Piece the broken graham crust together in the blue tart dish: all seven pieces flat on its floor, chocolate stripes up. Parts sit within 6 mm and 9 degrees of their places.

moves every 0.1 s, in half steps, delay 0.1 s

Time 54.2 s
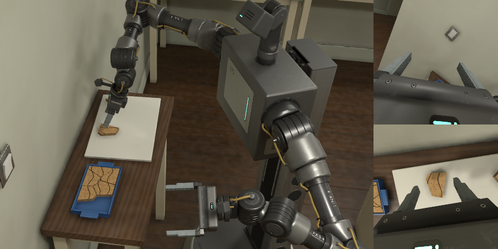C540 R435812628463593498502503600081e465722682 L501746455400507496494458590110e622772439

R508508645502566495500e540502565
R508512645505568496500
R508516641506566499500
R507518625506558504500
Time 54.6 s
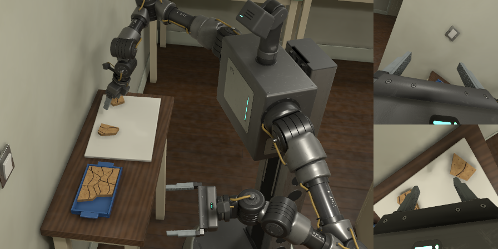C540 R437814656469594515546502589081e473722697 L501746455400507496494458590110e622772439

R507516601507548505500
R505510564506530504500
R500504533505516502500
R500502513503506501500
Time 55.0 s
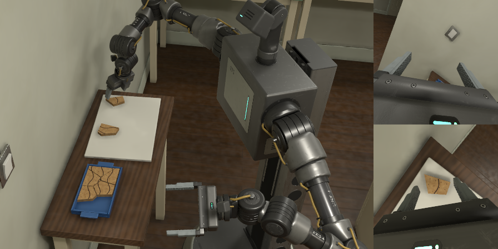C540 R438816674472592526569500572081e479725704 L501746455400507496494458590110e622772439

hold
hold
hold
R499506498
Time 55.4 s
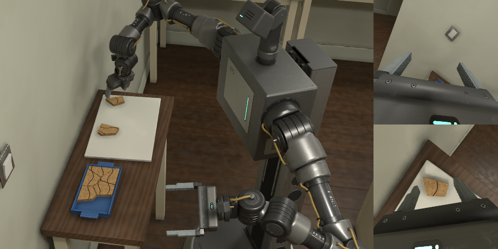C540 R438817675472592528571500571081e479725704 L501746455400507496494458590110e622772439

R499514498
R500524500
R501528502
R500526500
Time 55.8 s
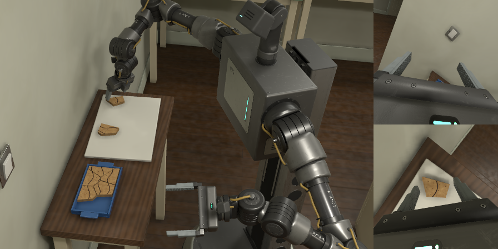C540 R438820675473592528571500571081e479726704 L501746455400507496494457590110e622772439

R500520500e493504495
R500512500
R500506500
hold
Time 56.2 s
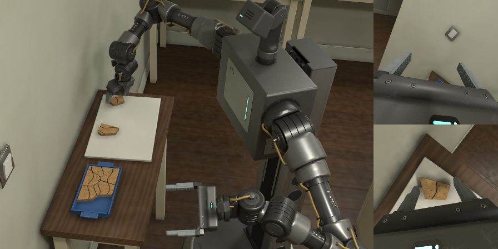C540 R438824675472592528571500571081e478727703 L501746455400507496494458590110e622772439

hold
R500500500500500500483
hold
hold
hold
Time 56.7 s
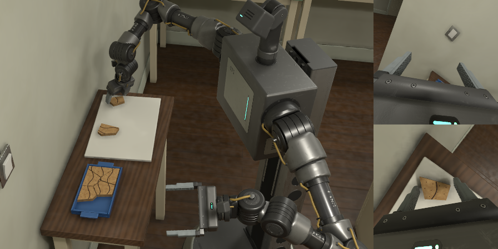C540 R438824675472592528571500571080e478728703 L501746455400507496494457590110e622772439

hold
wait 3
R500496500
R501488497
R500476487501494497500
